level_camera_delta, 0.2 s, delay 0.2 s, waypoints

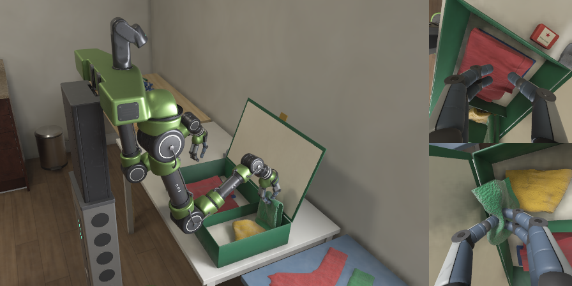R 295 1001 1364, 17 98 8, -92 18 -35, 2, tips 0 -10 144, 12 10 146, -12 8 145. L -35 973 1667, 0 100 1, 64 0 77, 25, tips 0 21 145, 12 -21 146, -12 -21 146. Base. Camera 1185, 2 47 88, 100 -5 0

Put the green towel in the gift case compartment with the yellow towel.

R465530483501504500498t500527484i500478489m500480490 L500500500500500500499t500500500i500500500m500500501 B500499500
